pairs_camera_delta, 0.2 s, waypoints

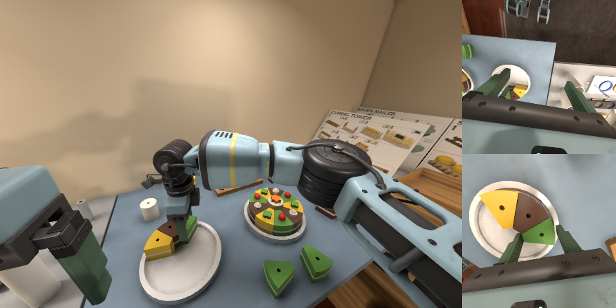R -127 197 434, -1 91 42, -9 -42 90, 67. L -184 132 131, 0 91 42, -96 12 -25, 110. Base. Head -16 25. Camera 419, 0 -91 -42

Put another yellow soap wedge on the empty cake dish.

R: position x=+8 y=-26 z=-10 rotation rx=+0.1 ry=+0.0 rz=+0.1 | L: position x=+0 y=+0 z=+0 | base forward=+0 left=+0 turn_left=+0.0 | head pan=+0.0 tilt=-0.1
